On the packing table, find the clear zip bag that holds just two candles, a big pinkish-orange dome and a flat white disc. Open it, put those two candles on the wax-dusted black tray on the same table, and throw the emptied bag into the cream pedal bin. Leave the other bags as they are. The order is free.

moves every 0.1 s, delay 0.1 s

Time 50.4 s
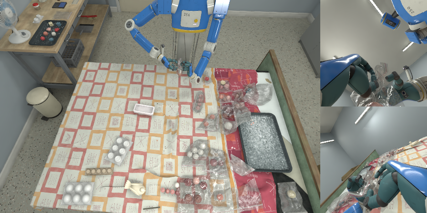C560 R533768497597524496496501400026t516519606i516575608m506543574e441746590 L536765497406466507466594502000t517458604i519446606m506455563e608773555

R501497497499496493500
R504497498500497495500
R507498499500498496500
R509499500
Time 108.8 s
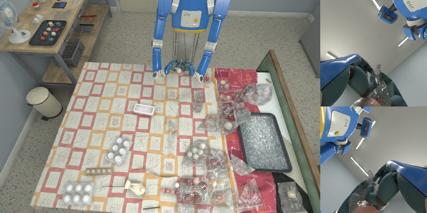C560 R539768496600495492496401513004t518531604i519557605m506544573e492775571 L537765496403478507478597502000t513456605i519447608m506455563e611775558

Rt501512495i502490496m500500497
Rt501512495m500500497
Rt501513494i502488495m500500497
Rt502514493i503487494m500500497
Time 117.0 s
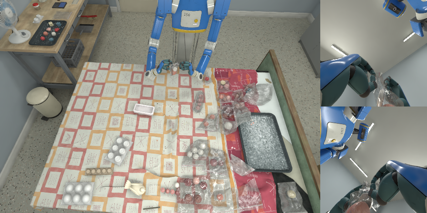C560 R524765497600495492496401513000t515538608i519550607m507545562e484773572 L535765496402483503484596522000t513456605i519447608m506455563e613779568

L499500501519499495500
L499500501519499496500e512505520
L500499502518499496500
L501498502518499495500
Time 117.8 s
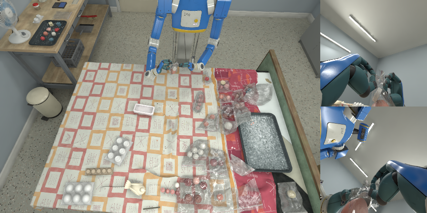C560 R523765497600495493496401513000t515538608i519550607m507545562e484773572 L533766496400499496497573569000t513456605i519447608m506455563e625781582

L501499502518499495500
L501499502518499495500
L501498501518499496500
L501498501519499496500
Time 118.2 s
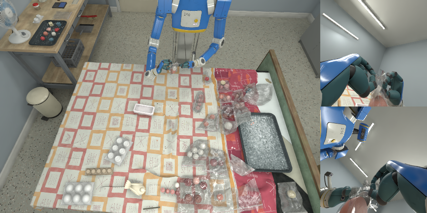C560 R523765497600495493496401513000t515538608i519550607m507545562e484773572 L533766496400507495500555584000t513456605i519447608m506455563e634780580

L501498501519499495500
L501498501518499495500e541470454
L501499501518500495500
L501498501518500495500e532456444
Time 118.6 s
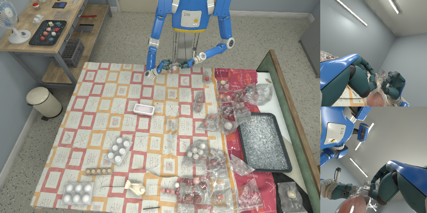C560 R524765497600495493496401513000t515538608i519550607m507545562e484773572 L533767496401517498502527596000t513456605i519447608m506455563e654768560

L501499501519499495500e524452444
L501499501519499495500e516450448
L501499501518500494500e510449452
L500498502517500494500e503444452
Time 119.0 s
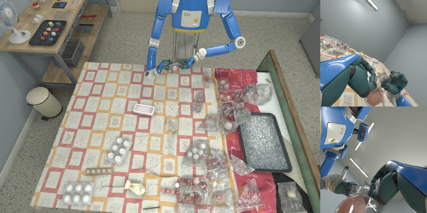C560 R524765497600495493496401513000t515538608i519550607m507545562e484773572 L534767497403524502502500600000t513456605i519447608m506455563e661748539

L499498502516500495500e496430447
L500498501512500496500e492438457
L501498499
L501498501
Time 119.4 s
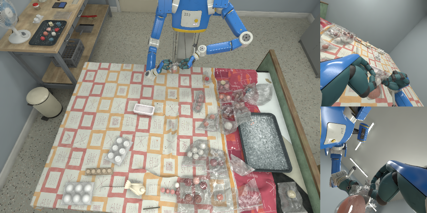C560 R524765497600495493496401513000t515538608i519550607m507545562e484773572 L534767497404529507501481598000t512456605i519447608m506455563e659729525

hold
hold
L500499501500500500500
L500499501
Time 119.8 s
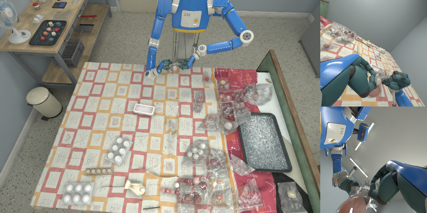C560 R524765497600495493496401513000t515538608i519550607m507545562e484773572 L534767497405530507501480598000t512456605i519447608m506455563e659727524

hold
hold
R499498501
R497498501
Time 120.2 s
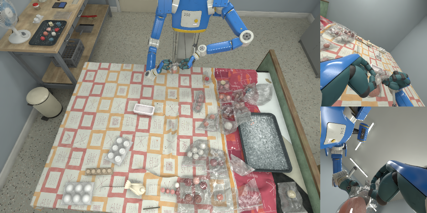C560 R524765497600495493496401513000t515538608i519550607m507545562e484773572 L534767497405530507501480598000t512456605i519447608m506455563e659727524

R495499501
R495499501
R496498501
hold
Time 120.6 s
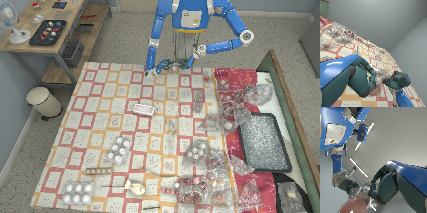C560 R522765497600495493496401513000t515538608i519550607m507545562e484773572 L534767497405530507502480598000t512456605i519447608m506455563e658727524

hold
hold
hold
hold
R496499502
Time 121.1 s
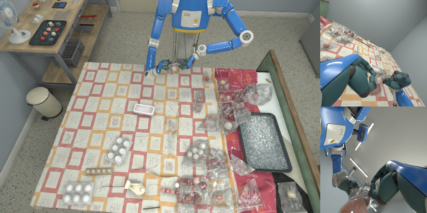C560 R522765497600495493496401513000t515538608i519550607m507545562e483773572 L534767497405530508502480598000t512456605i519447608m506455563e658727524

R495499502
hold
Ri504482486
hold
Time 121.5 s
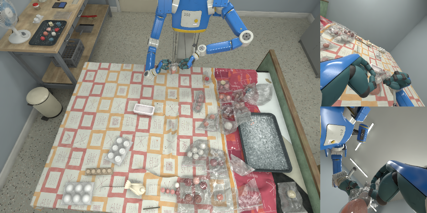C560 R522765497600495493496401513000t515538608i519550608m507545562e483773572 L533767497405530508502480598000t512456605i519447608m506455563e658727523

R497498501
Rt506522484
R495499501
R493499501
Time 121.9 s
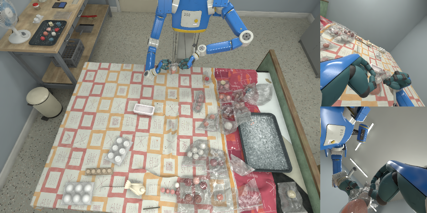C560 R521765498600495493496401513000t515539608i520550608m507545562e483773572 L533767497405530508502480598000t512456605i519447608m506455563e658727523

Ri504482485
Rt506522485 Li504517487
hold
hold
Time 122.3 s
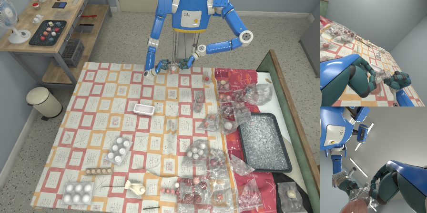C560 R521765497600495493496401513000t514540608i520549608m507545562e483773571 L533767497405530508502480598000t512456605i519447608m506455563e658727523

Rt506522484i504482484
hold
R495498501
R493498501
hold
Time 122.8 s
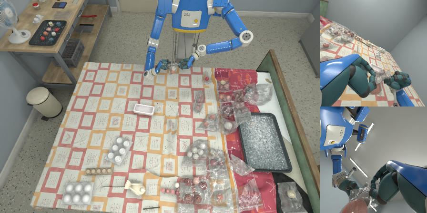C560 R520765498600495493496401513000t514540608i520549608m507545562e483773571 L533767497405530508502480598000t512456605i519447608m506455563e658727523

Lt508482488
hold
hold
hold
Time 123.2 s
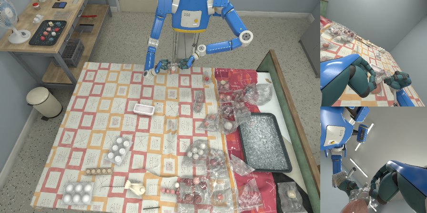C560 R520765497600495493496401513000t514540608i520549608m507545562e483772571 L533767497405530508502480598000t512456605i519447608m506455563e658727523

R493499502
R491499502
hold
Li504518486
Ri505481483
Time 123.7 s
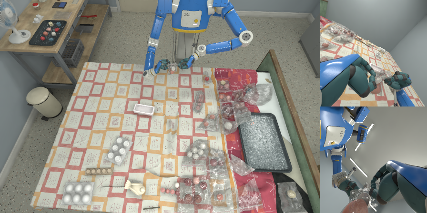C560 R519766498600495493496401513000t514541608i520550609m507545562e482772572 L533767498405530508502480598000t512456605i519447608m506455563e657727523

hold
R494498501 Lt509482487
R493498501
R491498501
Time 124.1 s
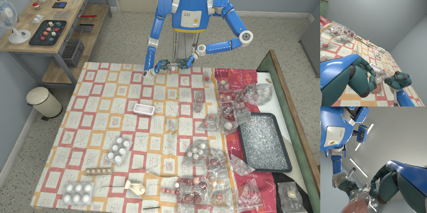C560 R519765498600495493496401513000t514541608i519550609m507545562e482772571 L533767498405530508502480598000t512456605i519447609m506455563e657727523

Re493496498
hold
Rt507522484 Lt509481487
hold
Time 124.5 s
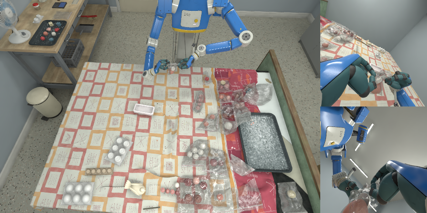C560 R518765498600495493496401513000t514541608i519550609m507545562e481772571 L532767498405530508502480598000t512456605i519447609m506455563e657727523

L506499499i504519485e503495500
L501499499500499500500e495488492
L494499500501499498500e485478483
L491499501503498496500e474457473
